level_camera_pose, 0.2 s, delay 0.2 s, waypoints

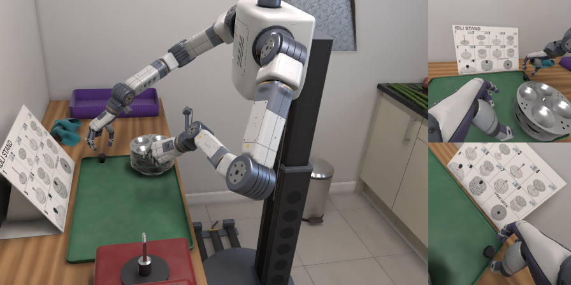R -400 780 1371, 1 100 -1, -85 0 -52, 46, tips 15 16 124, 24 78 125, 6 77 125, -10 40 65, -21 39 59. L -151 715 1203, -20 77 60, 95 0 31, 61, tips 15 5 124, 15 -98 125, 6 -44 74, -10 -41 66, -22 -39 60. Base. Camera 862, 3 48 88, 100 -6 0
R400695593501600499415500448046t500500500i500500500m500500500r500500500l500500500 L462679551480577560595500531061t500500500i500500500m500500500r500500500l500500500 B500500500

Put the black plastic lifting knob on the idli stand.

R399695593500600499414500448046r501500500l500500501 L462679550480577561595500530062i500499500r500500499 B500500501
